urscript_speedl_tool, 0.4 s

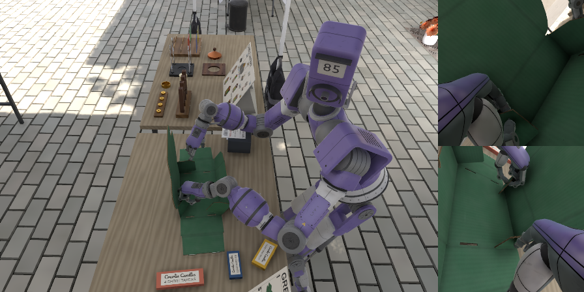R -91 1046 1101, -8 99 11, -50 6 -87, 72, tips 15 -13 123, 15 104 124, 6 44 74, -10 40 66. L -126 1063 844, -41 91 -4, 85 36 -38, 0, tips 17 -38 106, 19 -53 108, 6 -46 61, -10 -43 56. Base. Camera 1108, 1 67 74, 100 -1 0

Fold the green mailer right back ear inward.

speedl(in_tool([0.007, 0.179, 0.013, -0.20, -0.29, 0.02]), a=5) # right
rq_move(61) # right
set_thumb([0.000, 0.000, 0.000]) # right
set_index([0.001, 0.004, 0.000]) # right
set_middle([0.000, 0.000, 0.000]) # right
set_ring([0.000, 0.000, 0.000]) # right
speedl(in_tool([0.000, 0.000, 0.000, 0.00, 0.00, 0.00]), a=5) # left
rq_move(255) # left
set_thumb([0.000, 0.000, 0.000]) # left
set_index([0.000, 0.000, 0.000]) # left
set_middle([0.000, 0.000, 0.000]) # left
set_ring([0.000, 0.000, 0.000]) # left
set_base([0.000, 0.000, 0.000])
